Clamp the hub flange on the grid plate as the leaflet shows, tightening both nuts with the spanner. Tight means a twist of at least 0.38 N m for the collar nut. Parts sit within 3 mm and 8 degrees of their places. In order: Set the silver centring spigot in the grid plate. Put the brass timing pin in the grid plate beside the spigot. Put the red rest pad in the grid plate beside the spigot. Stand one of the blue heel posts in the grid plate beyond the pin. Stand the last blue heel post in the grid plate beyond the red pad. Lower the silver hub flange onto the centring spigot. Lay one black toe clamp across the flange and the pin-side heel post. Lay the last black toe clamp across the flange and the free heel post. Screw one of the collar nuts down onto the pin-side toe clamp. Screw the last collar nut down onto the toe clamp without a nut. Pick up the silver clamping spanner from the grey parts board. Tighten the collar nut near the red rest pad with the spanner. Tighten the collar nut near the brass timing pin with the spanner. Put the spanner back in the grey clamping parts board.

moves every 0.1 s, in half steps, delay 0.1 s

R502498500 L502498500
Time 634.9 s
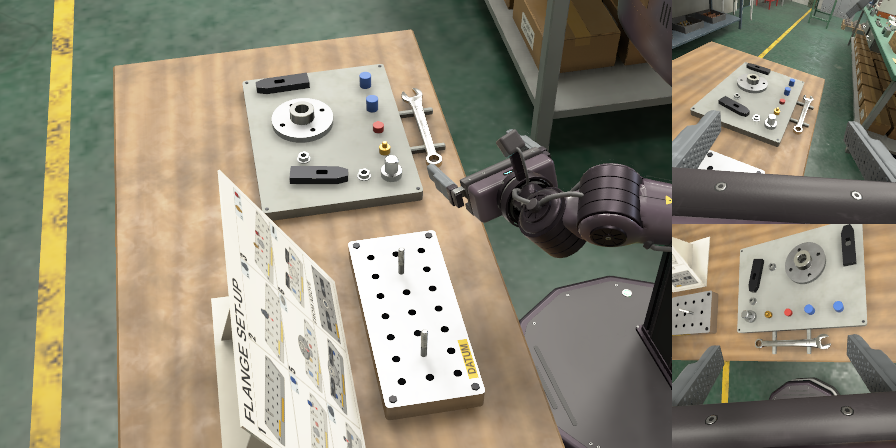C544 R532722646455579458478535591110e623687716 L537731523465528589591487539110e641714461

R502494500 L502494500
R502482500e498482500 L504480501e498484500
R504464501e496468501 L504464501e498468500
R504450501e494458501 L504452501e498458500
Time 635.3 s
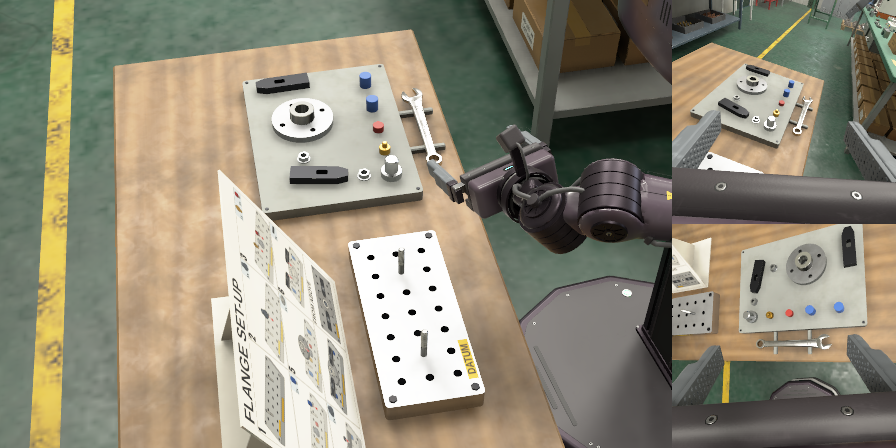C544 R532718646455579458478535591110e623683716 L537727523465528589591487539110e641710461

R502454500e494458501 L504454501e496460499
R502460502e494462501 L502458500e496464501
R502458502e496460501 L500456500e496462501
R502458500e498458500 L502458500e498460500
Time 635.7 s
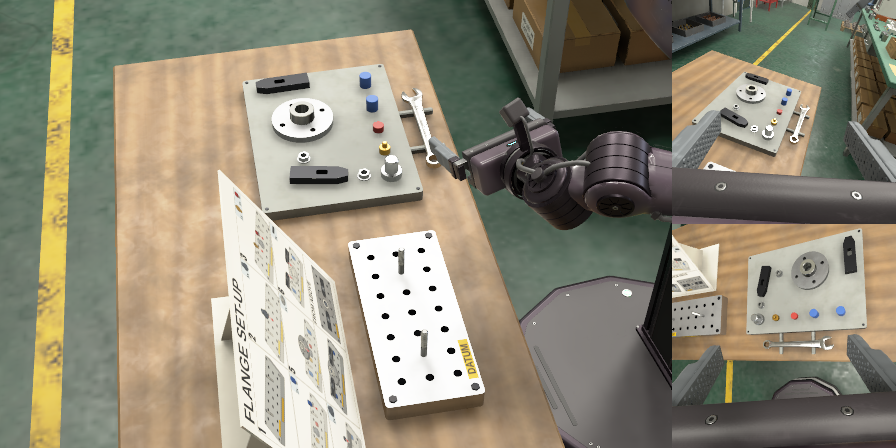C544 R532708646455579458478535591110e623674716 L537717523465528589591487539110e641701461

R502466500e498462500 L504466501e498464500
R504480501e502468500 L504480501e498472502
hold
hold
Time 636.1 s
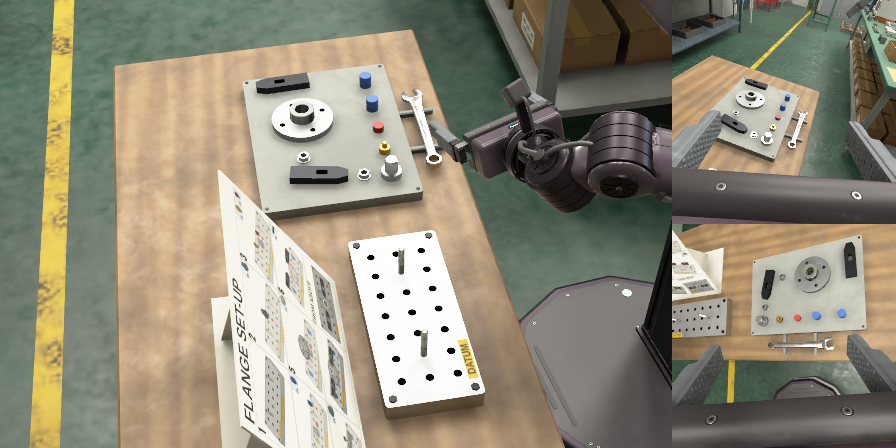C544 R532703646455579458478535591110e624668716 L537712523465528589591488539110e641695461

R502500500
hold
hold
B502503501
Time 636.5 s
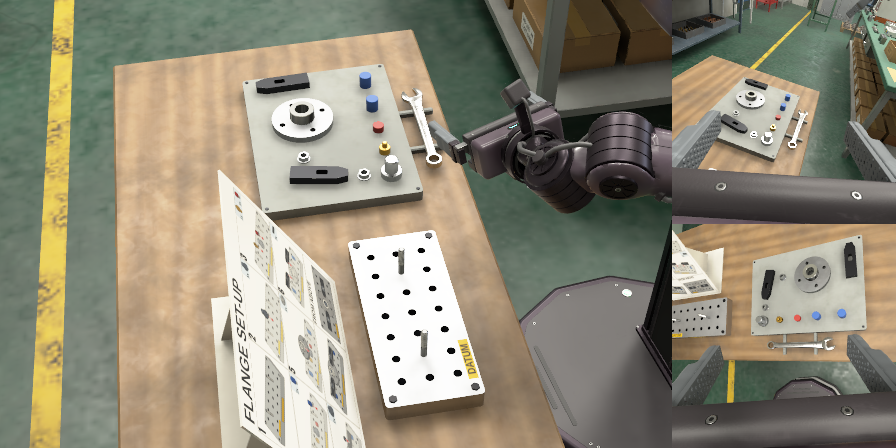C544 R532703646455579458478535591110e623668716 L537712523465528589591487539110e641695461

B506512504
L502500498 B512524508
B518535511
B522544514
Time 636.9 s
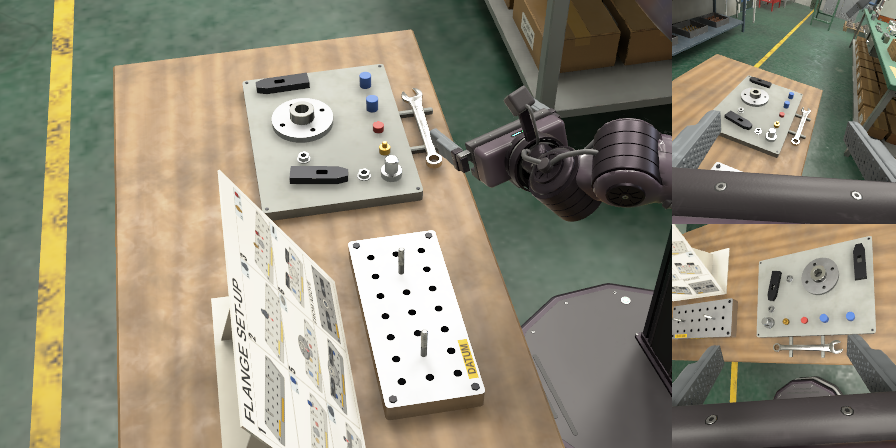C544 R529703635456579457476536590110e618668706 L537712512463529589590488541110e641695451

B525550517
B527554518
B528556518
B527554517
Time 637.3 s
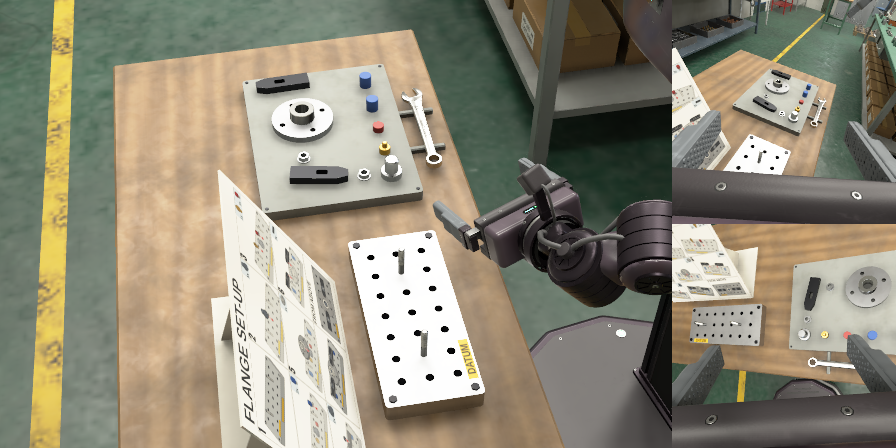C544 R521703601458579455471535589110e607668679 L536713479459528587588487546110e644695425

B525549517
B521542515
B517534511
B512524507
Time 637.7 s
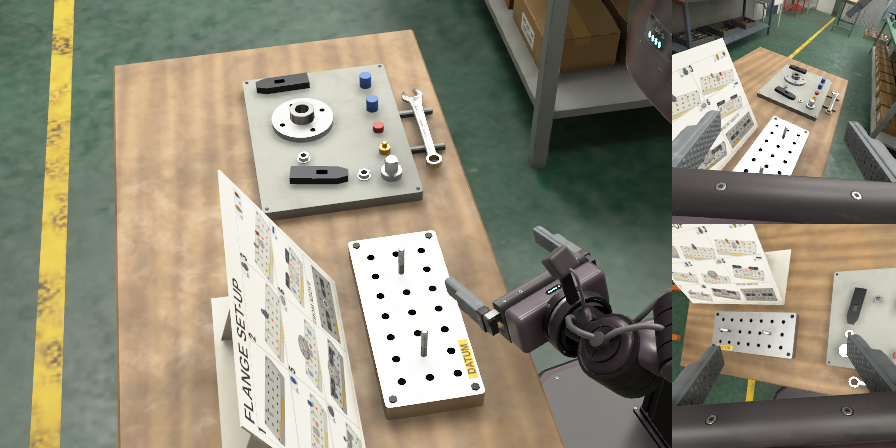C544 R517703574460579454467535588110e600668656 L537713453455528585586487550110e647695405

B506512504
hold
hold
hold
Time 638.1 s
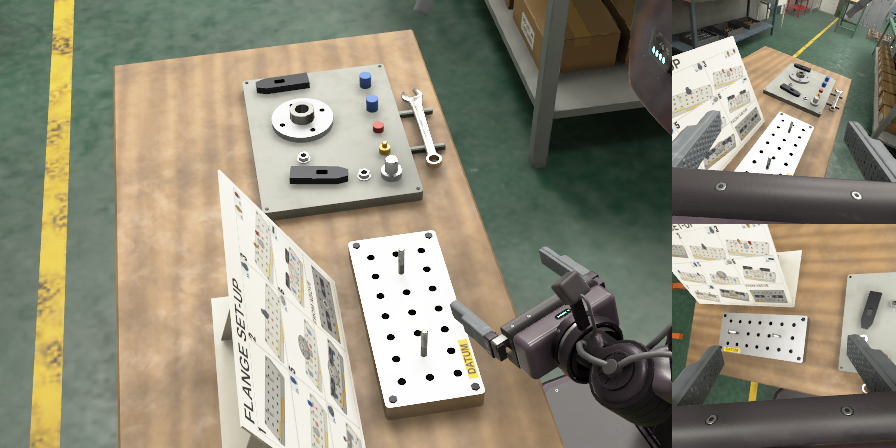C544 R517703571460579453467535587110e599668652 L537712449454528584585487550110e648695401

hold
hold
hold
hold
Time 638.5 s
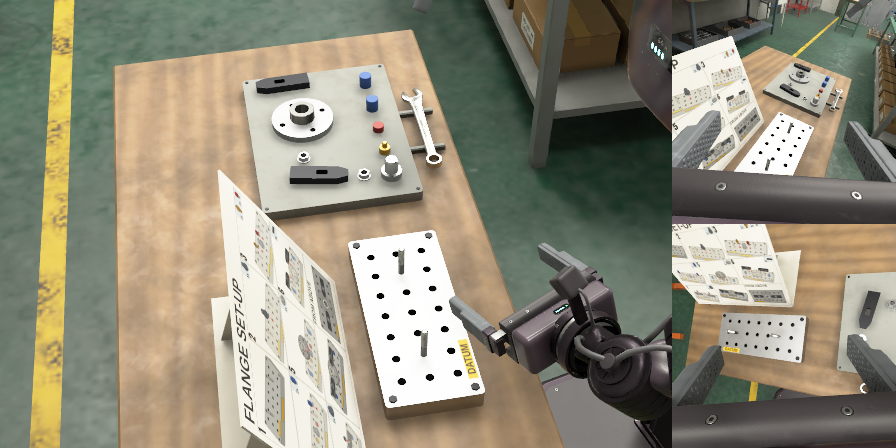C544 R516703571460579453467535587110e598668653 L537713449454528584585487551110e647695402

hold
hold
R501502504500500500460
R491514503504502503460 L502500498
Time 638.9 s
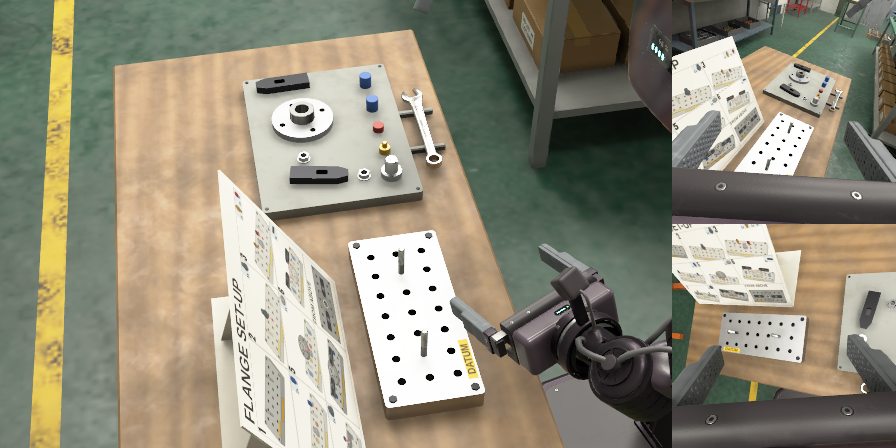C544 R516703571460579453467535587110e598668652 L537712450454528584585487551110e647695401

R479530505507506505460 L503500492
R466554509513512508460 L504498488
R455572513516516511460 L505498485
R455584515518516513464 L506498479
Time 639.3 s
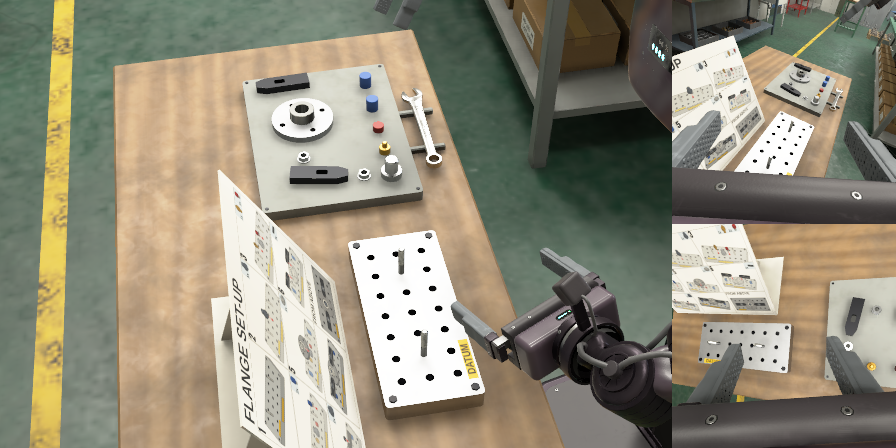C544 R509715573453580464472525593059e592666652 L537712447454528584585487551110e648694401

R461592516520518515500 L507498473
R471594515517520517500 L509498471
R479596515515520517500 L510500467
R491598517513520516500 L512498467
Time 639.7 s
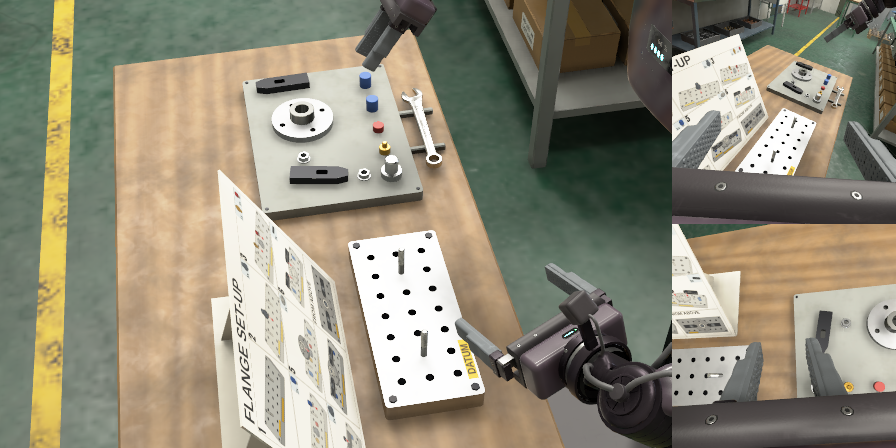C544 R502733576442579480482512598038e585665652 L538713441454528584585487551110e648693401

R503596517512518516500 L510498465
R516590515510518514500 L510498467
R524584512506516511500 L507498471
R529574511505514509500 L506498477
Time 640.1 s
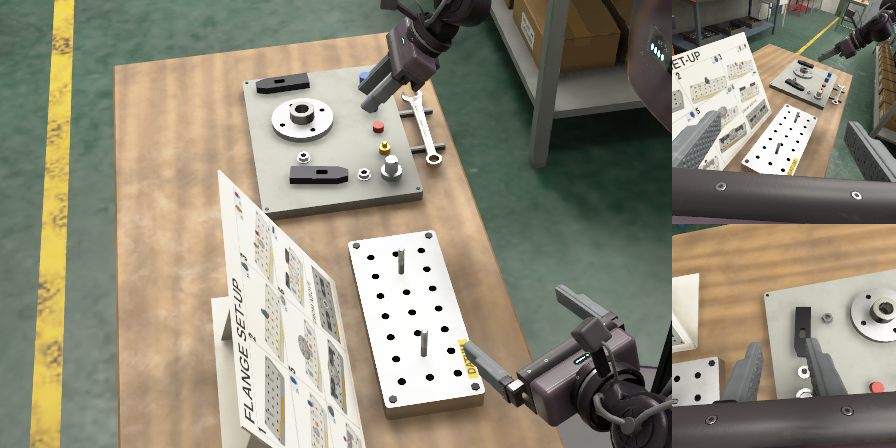C544 R503756579432573496496502600038e574669650 L540712433454528584585487551110e647691400

R531560511503512509500 L507498483
R533554510501510506500 L507500485
R533556512501510506500 L507500485
R530564515499510506500 L507498485
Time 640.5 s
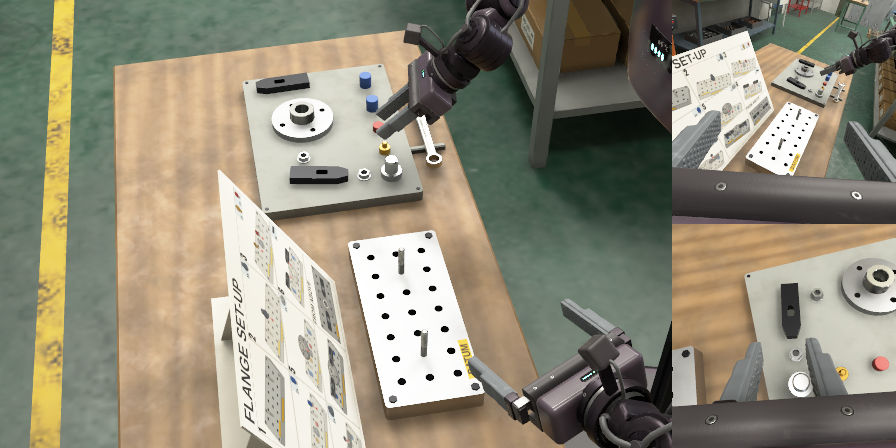C544 R510769581429570503504500600038e566677648 L540713429454528584585487551110e646690400

R525566518499508506500 L504498487
R515552517501504504500 L503498492
R506534513 L503498496
R501514508
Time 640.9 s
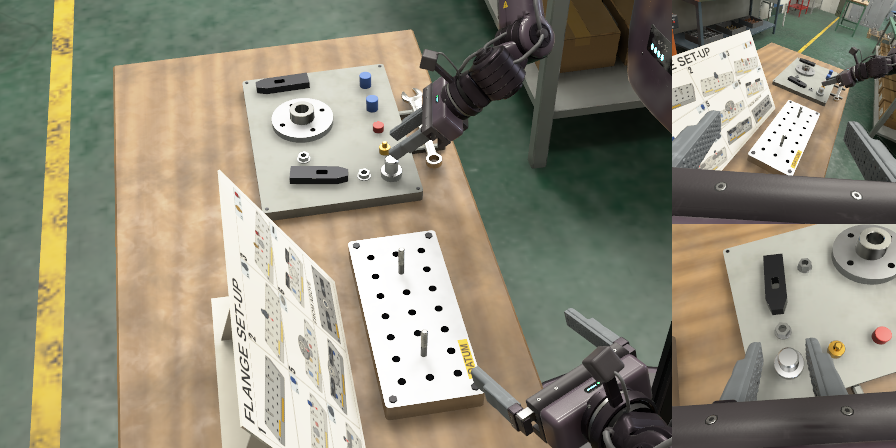C544 R514781584427568506508500600038e562687645 L541712426454528584585487551110e645689400

R502502502
L504500503
hold
hold
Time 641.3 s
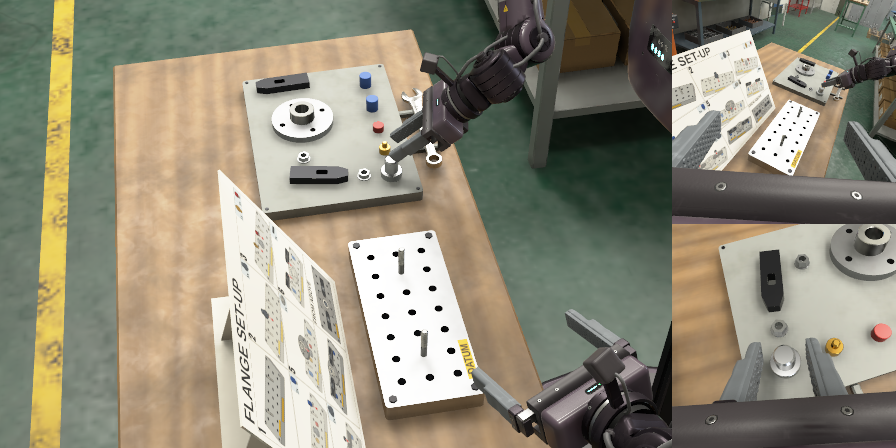C544 R514782584427568506508500600038e562688644 L541713426454528584585487550110e644689400

hold
L504498503
L505496505
hold
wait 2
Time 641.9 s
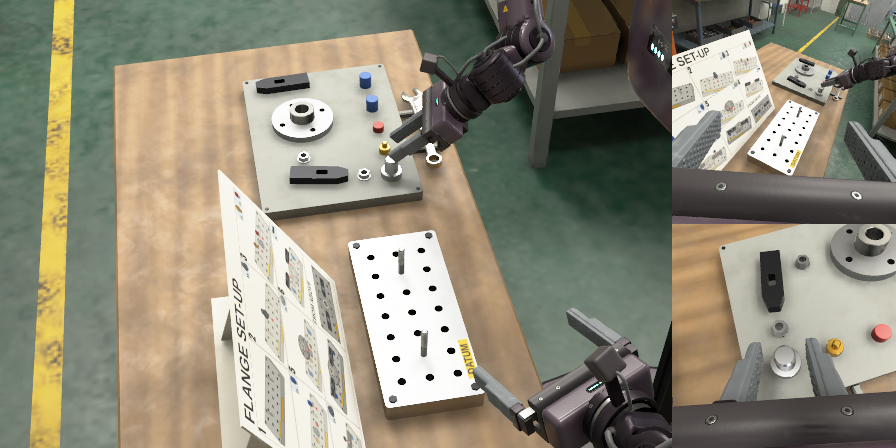C544 R514782584427568506508500600038e562688644 L541712426454528584585487550110e645689400

R498506502
R494516501
R492530501
R494538499
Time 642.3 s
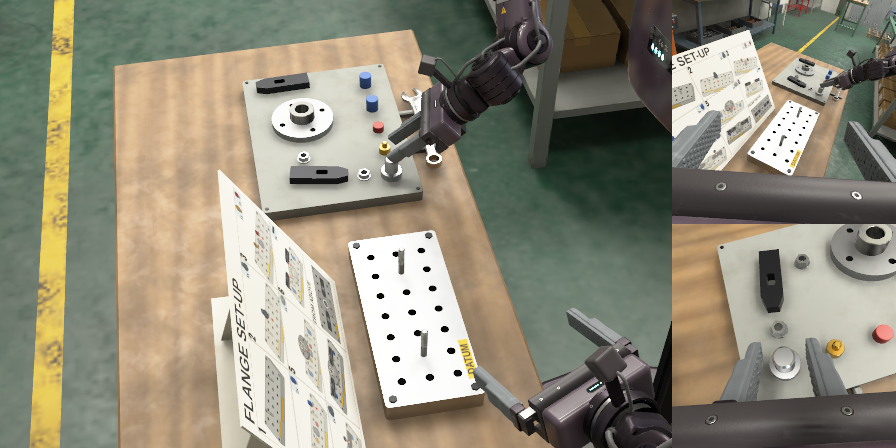C544 R513783584427568506508500600038e561689644 L541712426454528584585487551110e645689400

R498530500e486518487
R502520500
hold
R504504503
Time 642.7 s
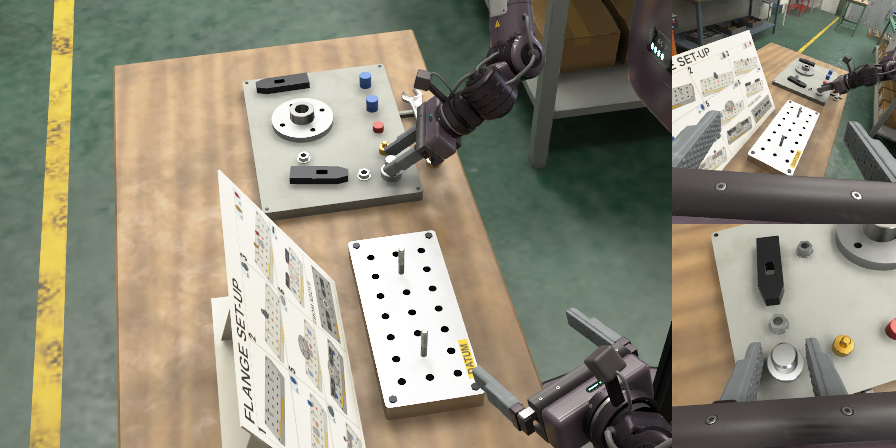C544 R511790584427568506508500600038e559693642 L541712426454528584585487551110e645689400

R502500502
R502498502500500500462
hold
hold
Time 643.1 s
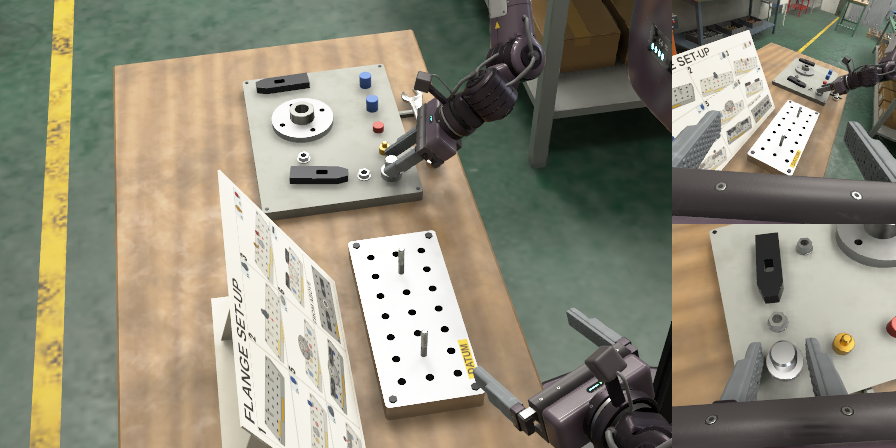C544 R512790584427568506508500600032e559693642 L541712426454528584585487551110e645689400

R502500500
hold
hold
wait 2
R502486500
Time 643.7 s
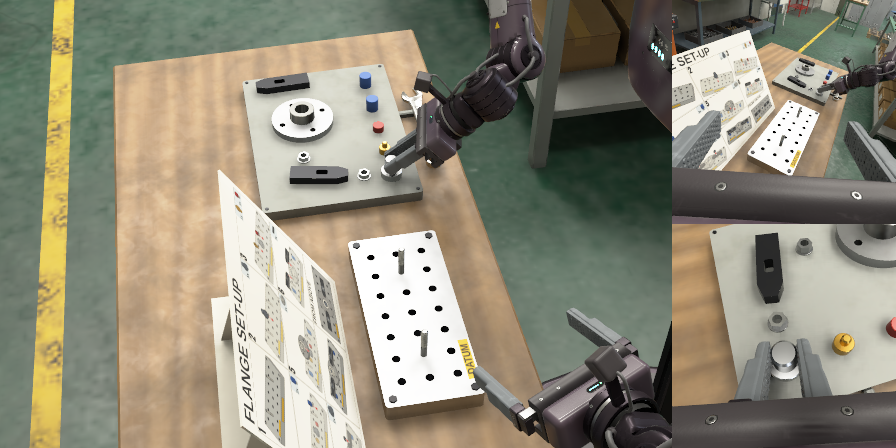C544 R512790584427568506508500600022e559693642 L541712426454528584585487551110e645689400

R502468500
R502450498
R503438492500498502500
R503432472500492502500
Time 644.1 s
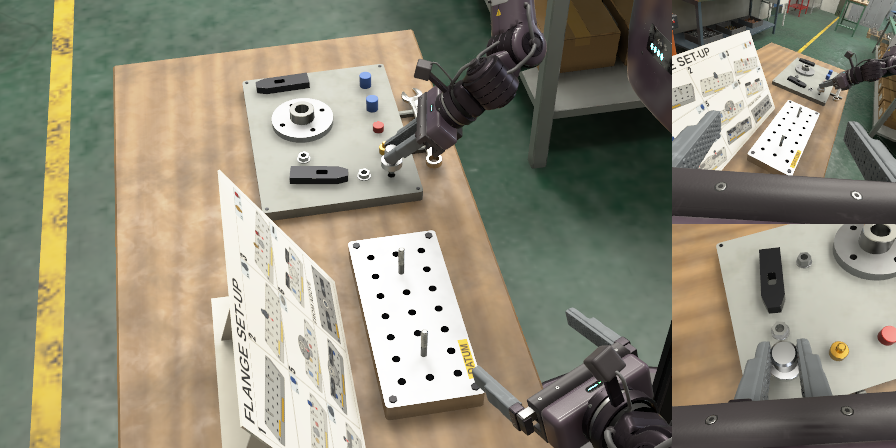C544 R512781583427568505507500600022e561687644 L541712426454528584585487550110e645689400

R504434450500486500500
R506452426500480500500 L502500500
R506468406498476502500
R508478394498472500500
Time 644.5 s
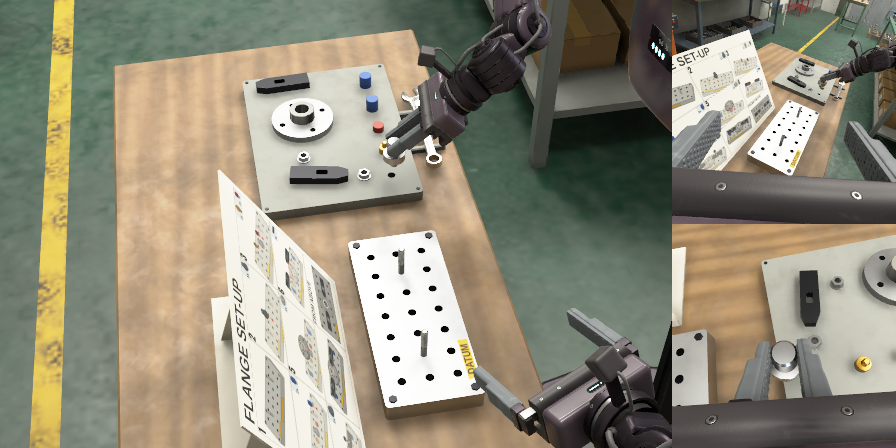C544 R512770568427568495493500600022e560687644 L541712426454528584585487551110e645689400

R510480392500470500500
R512482392500470502500
R514486391498470500500e462538463
R512490391500472500500
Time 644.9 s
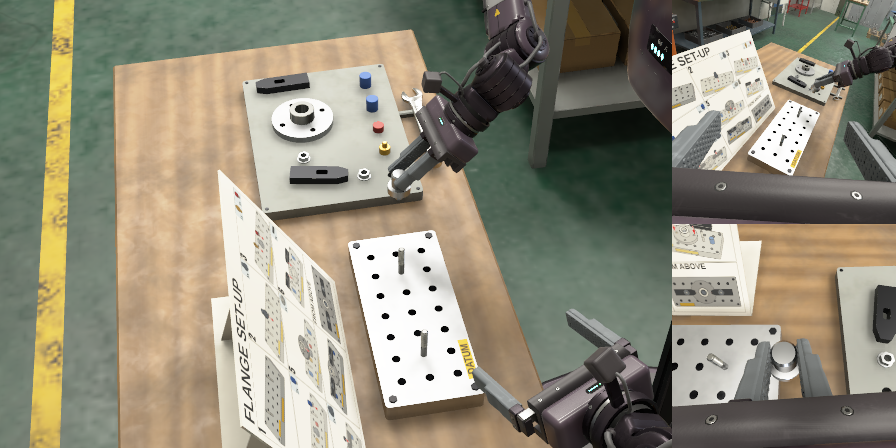C544 R513767543430568479471500596022e553696637 L541712426454528584585487550110e645689400

R512492392500472500500
R514496395498470500500
R513500397498470500500
R514510405500474500500
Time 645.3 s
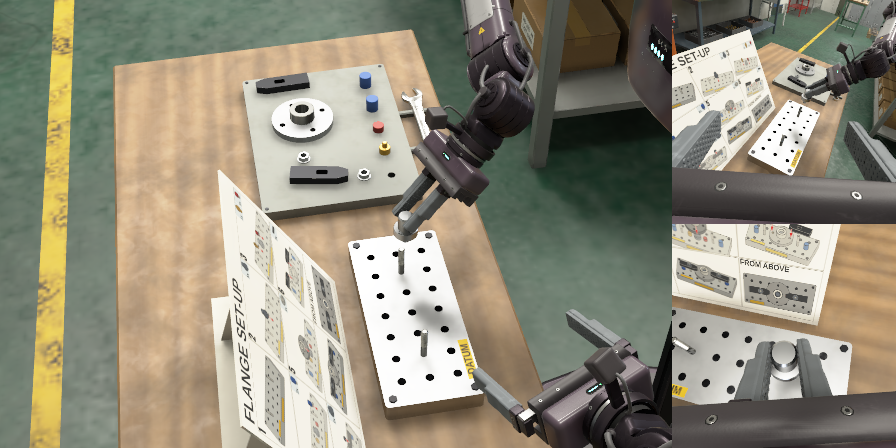C544 R515766519436568464451500587022e546706627 L541712426454528584585487551110e645689400

R511522421500478500500
R507546446498484500500
R507566471498490500500
R504560490
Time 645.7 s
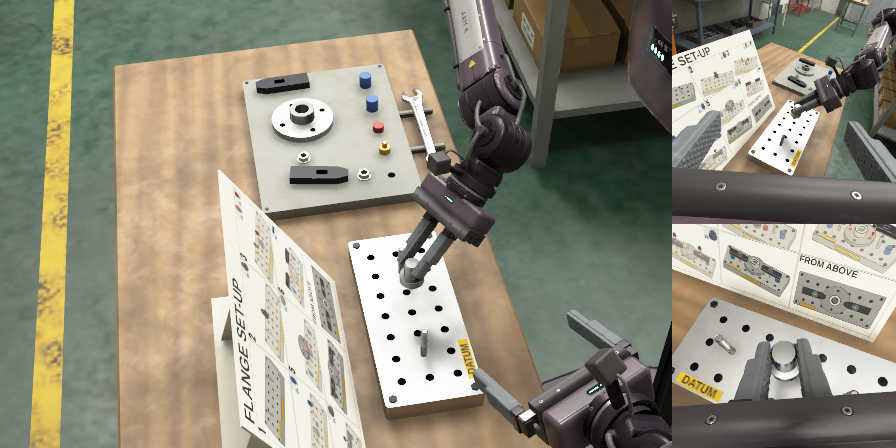C544 R516776506441568456440500580022e542713617 L541712426454528584585487550110e645689400

R502544502
R503522505
R503506505
hold
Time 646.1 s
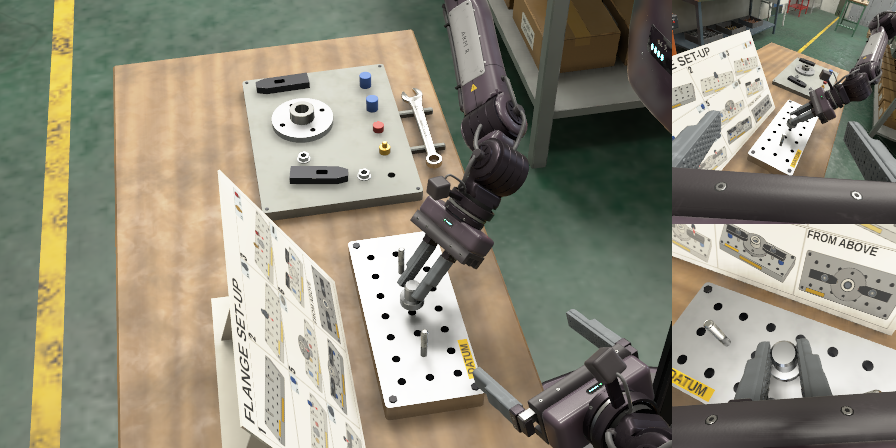C544 R516782505442568456440500580022e542715615 L541712426454528584585487550110e645689400

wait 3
R501498504
R503498505
R503498505
hold
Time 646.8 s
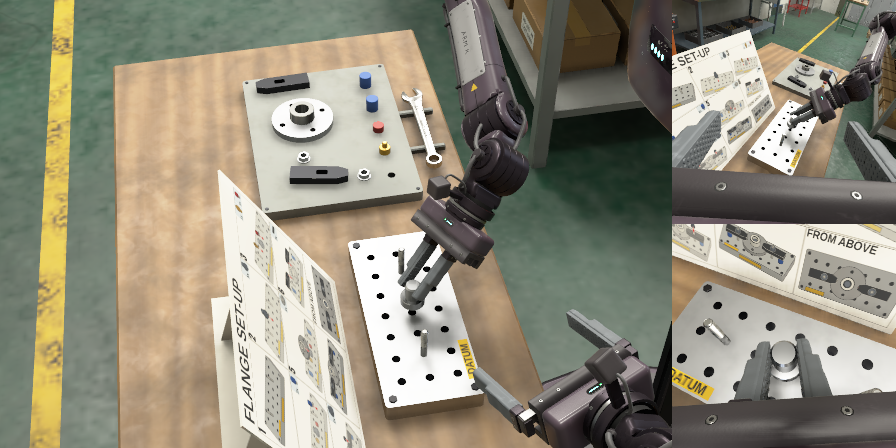C544 R516782506442568456440500580022e542715615 L541712426454528584585487550110e645689400

hold
hold
R502506502
R504512503
R504516501
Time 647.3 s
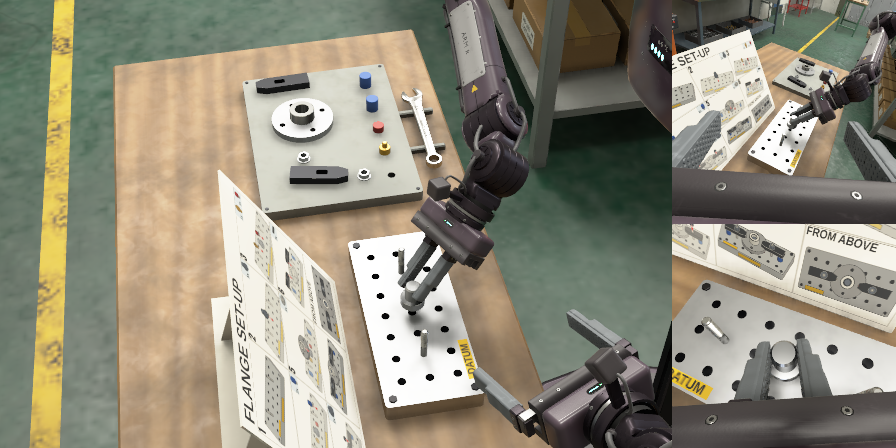C544 R516784506442568456440500580022e542715614 L541712426454528584585487550110e645689400

R502518502
R504520503
R503518505
R503510505
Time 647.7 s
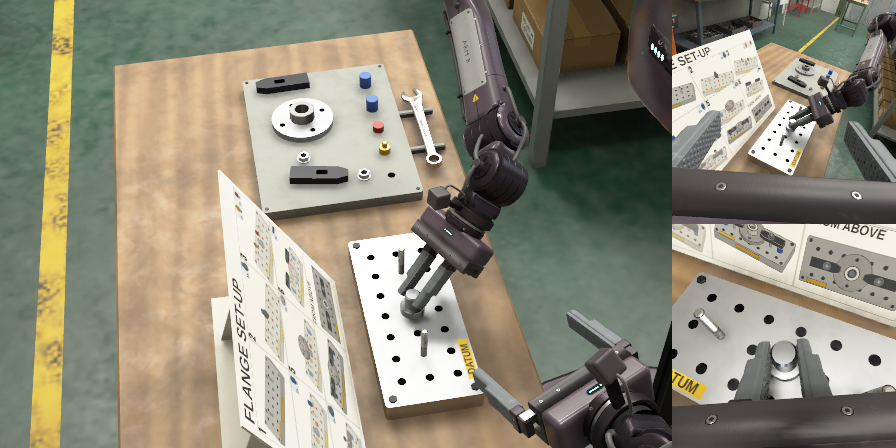C544 R516787505441568456440500580022e542716613 L541712426454528584585487550110e645689400

hold
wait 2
R503500505500500500512
hold
hold
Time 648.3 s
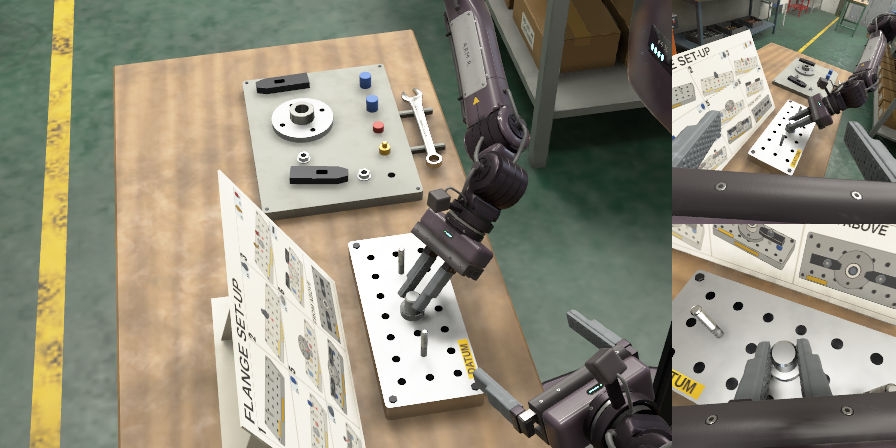C544 R516788505441568456440500580022e542717613 L541712426454528584585487550110e645689400

hold
hold
hold
hold
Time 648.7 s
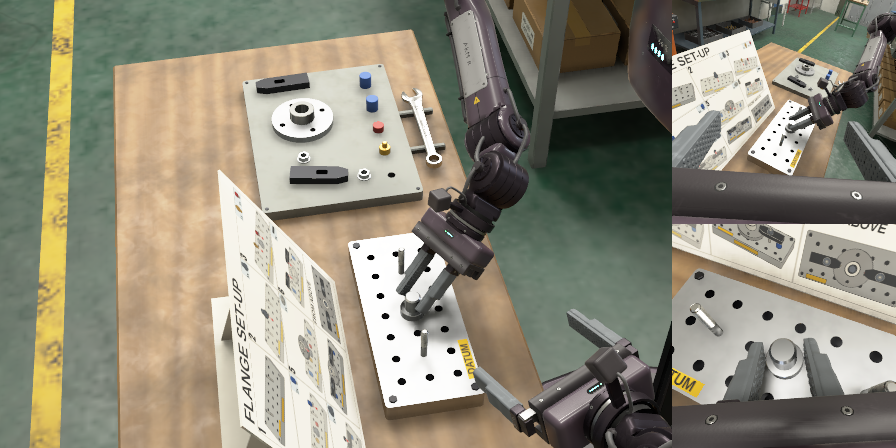C544 R516788506441568456440500580034e542717613 L541712426454528584585487550110e645689400

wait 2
R502484502
R501464504
R499446516500502500500
R501438533500504498500
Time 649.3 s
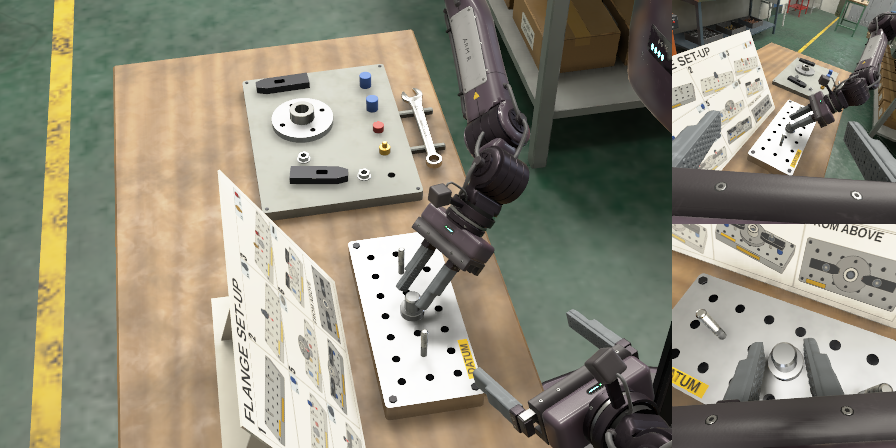C544 R516783506441568456440500580034e542714616 L541712426454528584585487550110e645689400

R498452559502506498500
R495474580502506498500
R492490594501508496500
R493498602503510496500
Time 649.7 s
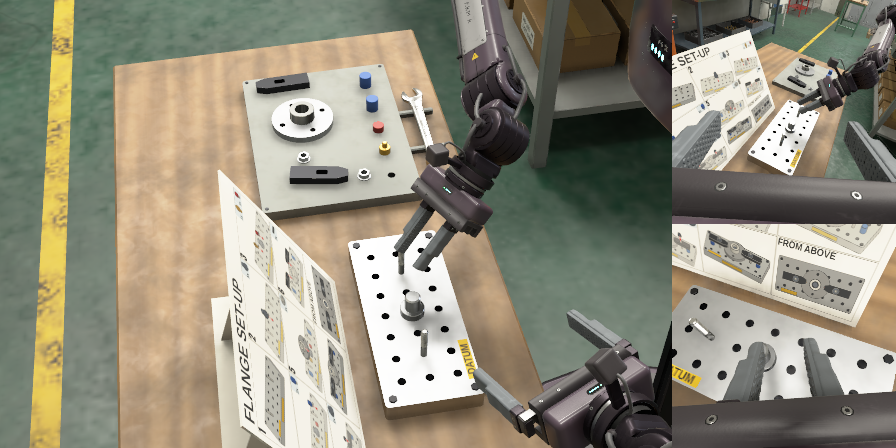C544 R516774520440569460444500583034e548704629 L541712426454528584585487550110e645689400

R495500605503510496500
R495502605503510496500
R492504606503510496500
R495506605503510496500
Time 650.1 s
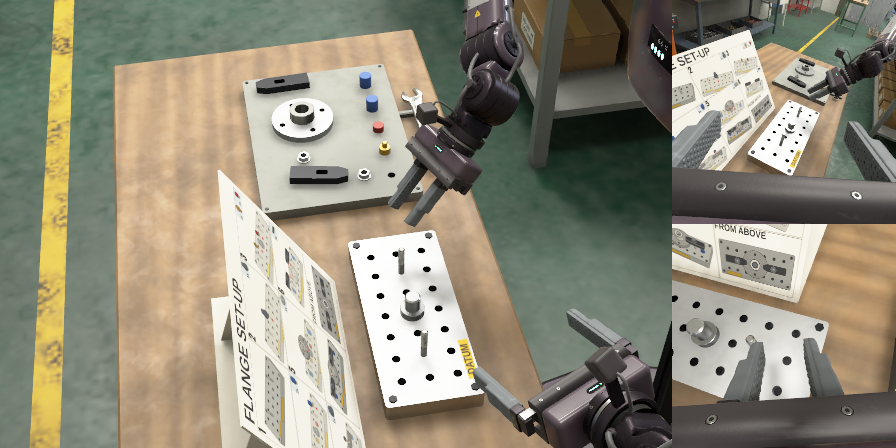C544 R514774540440572465450500586034e555693639 L541712426454528584585487550110e645689400

R495506605501510496500
R493506604501510496500
R493506604503510496500
R495508605503510496500
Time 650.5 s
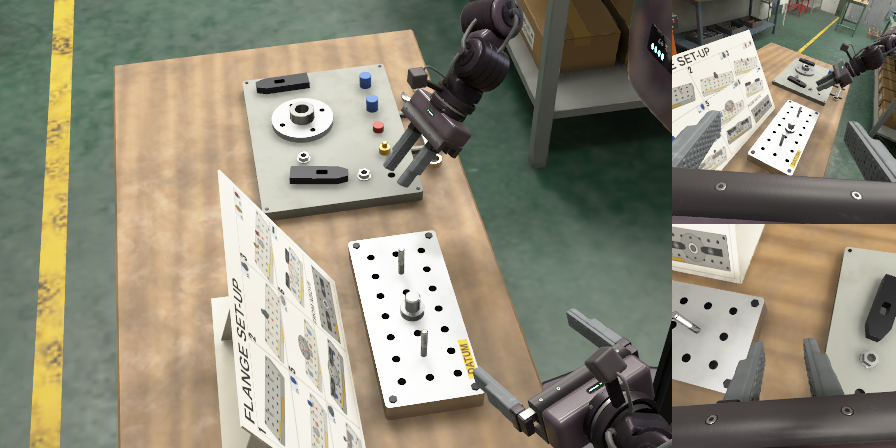C544 R513776566440574471457500590034e567675648 L541712426454528584585487550110e645689400

R495512605503510496500
R493516602503510496500e531464507
R495526592500508498500
R495534578500504500500
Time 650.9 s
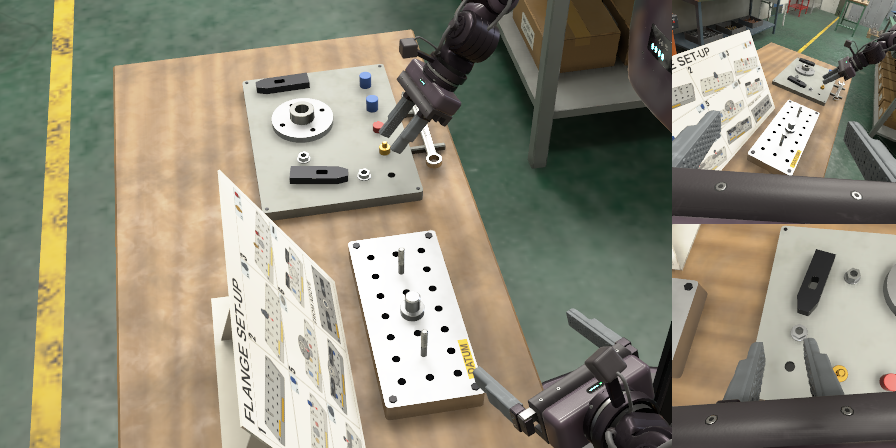C544 R512779588440576477464500593034e574666649 L541712426454528584585487551110e645689400

R499534557
R500526535
R501514516
R501504504
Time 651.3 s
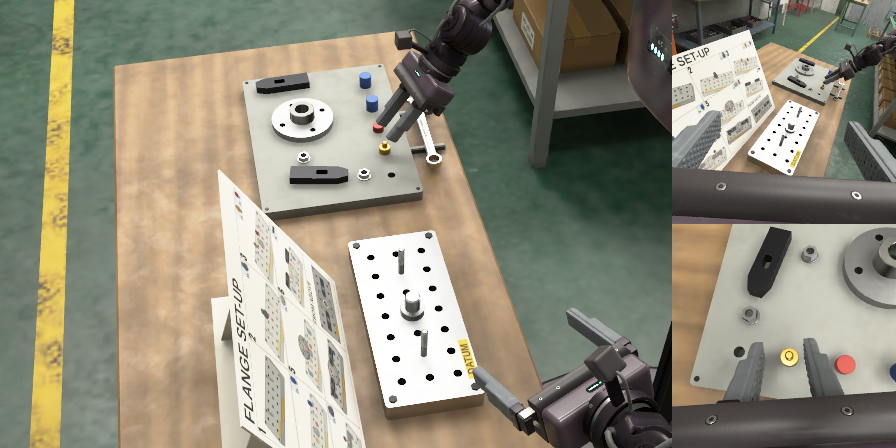C544 R511785599440576477465500594034e573667649 L541712426454528584585487551110e645689400

hold
hold
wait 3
R500498498
hold
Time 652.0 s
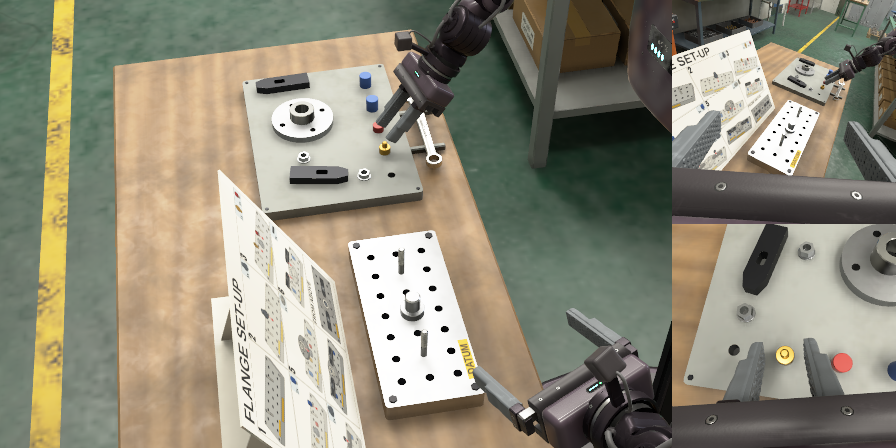C544 R511786599440576477465500594034e572667649 L541712426454528584585487551110e645689400

hold
hold
R498508500
R494518497
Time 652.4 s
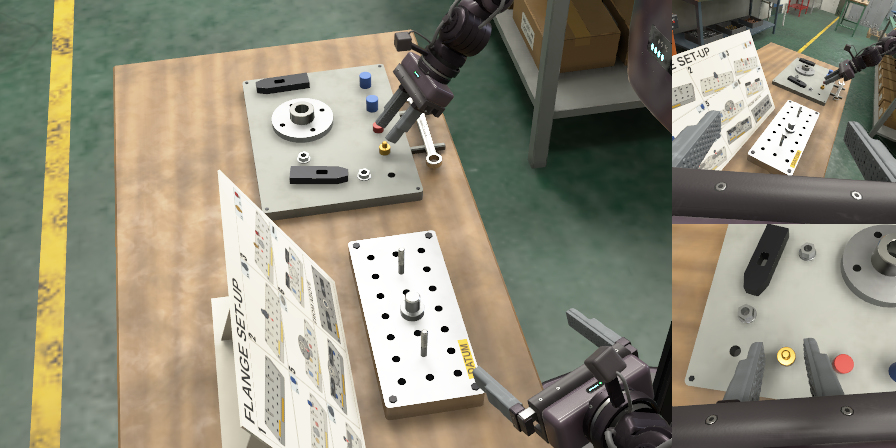C544 R511786599440576477465500594034e572668649 L541712426454528584585487551110e645689400

R494530497
R494536499
R498532500
R500520500
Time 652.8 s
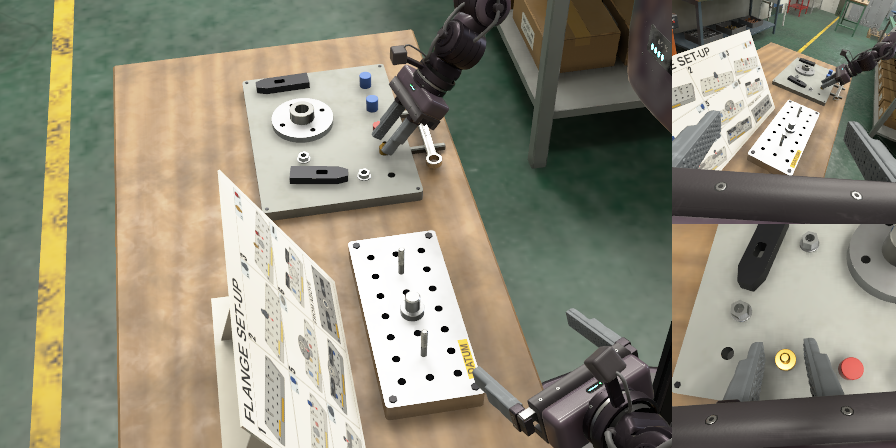C544 R509793598440576477465500594034e568674648 L541712426454528584585487551110e645689400

R502510500
R504502501
hold
R502498502500500500466
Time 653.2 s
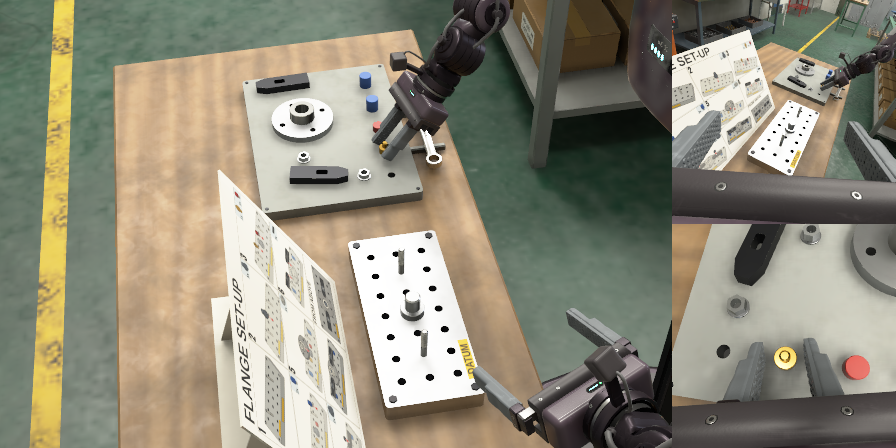C544 R509795598440576477465500594034e568675648 L541712426454528584585487551110e645689400

hold
hold
hold
hold
hold
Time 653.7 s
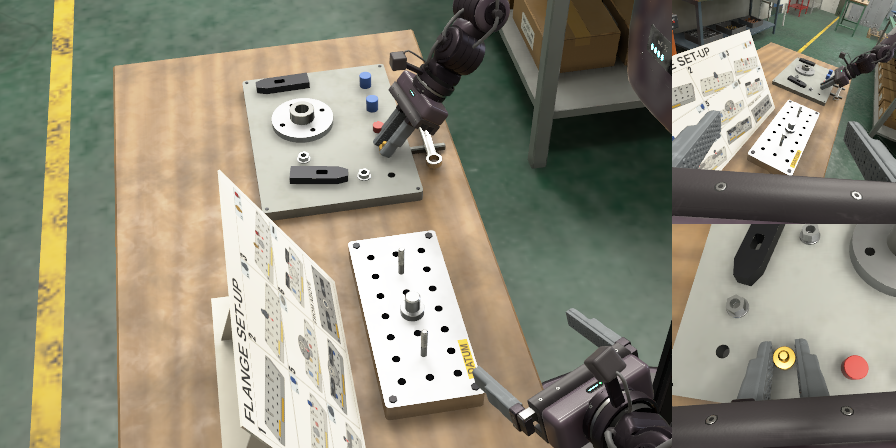C544 R509795598440576477465500594019e568675648 L541712426454528584585487551110e645689400

hold
hold
R502484500
R502468500
R503450496500498500500
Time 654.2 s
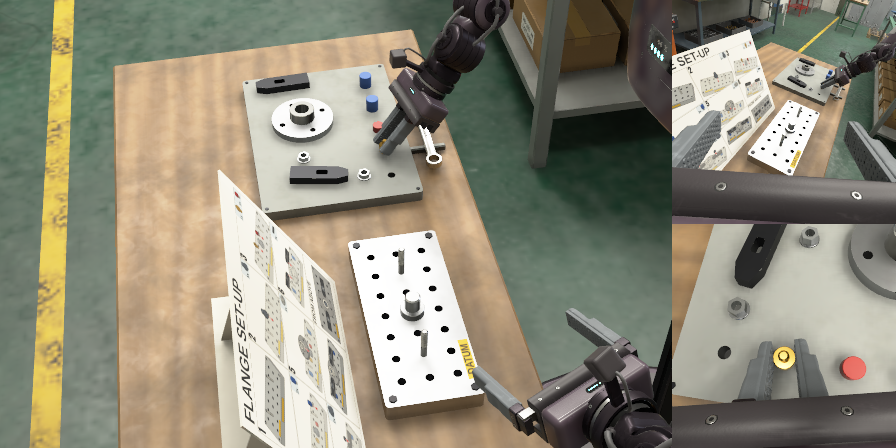C544 R509793598440576477465500594018e568674648 L541712426454528584585487551110e645689400

R504438490500496500500
R503436468500488500500
R506440442500478500500
R510456418500470500500
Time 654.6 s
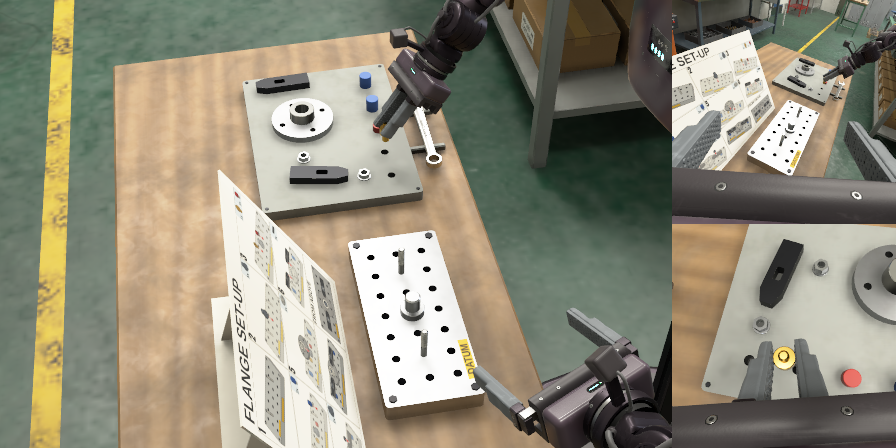C544 R510778591442577472456500590018e574664649 L541712426454528584585487551110e645689400

R512474403498464500500
R512484394498460500500
R512484391500460500500
R512484391500460500500
